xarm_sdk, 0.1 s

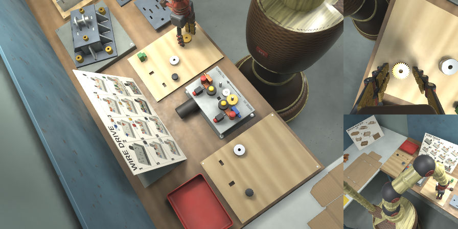R 382 -268 20, 0 0 -100, 96 28 0, 59. Camera 776 287 1007, -11 -33 -94, -72 68 -15
arm.set_servo_cartesian([382.3, -267.7, 20.1, -179.9, 0.1, 106.3])
arm.set_gripper_position(380)

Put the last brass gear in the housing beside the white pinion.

arm.set_servo_cartesian([382.3, -267.5, 19.9, -179.9, 0.2, 106.3])
arm.set_gripper_position(207)
